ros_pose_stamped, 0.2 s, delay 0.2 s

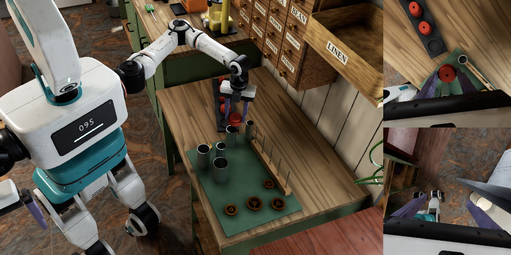R 300 -310 397, -1 0 -100, -22 -97 0, 128. L 275 551 151, 0 0 -100, 88 47 0, 57. Base. Camera 852 -265 1128, -49 48 -72, 71 70 -2
right_pose: {position: {x: 0.2997, y: -0.3099, z: 0.3966}, orientation: {x: -0.994, y: 0.113, z: 0.003, w: 0.000}}
right_gripper: {position: 0.1280}
left_pose: {position: {x: 0.2747, y: 0.5512, z: 0.1511}, orientation: {x: -0.513, y: -0.858, z: 0.001, w: 0.000}}
left_gripper: {position: 0.0573}
base: {forward: 0.0000, left: 0.0000, turn_left: 0.000}

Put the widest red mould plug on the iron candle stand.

right_pose: {position: {x: 0.2999, y: -0.3100, z: 0.3964}, orientation: {x: -0.994, y: 0.113, z: 0.003, w: 0.000}}
left_pose: {position: {x: 0.2070, y: 0.6003, z: 0.1179}, orientation: {x: -0.513, y: -0.858, z: 0.000, w: 0.002}}
left_gripper: {position: 0.0494}
base: {forward: -0.0002, left: 0.0000, turn_left: 0.000}
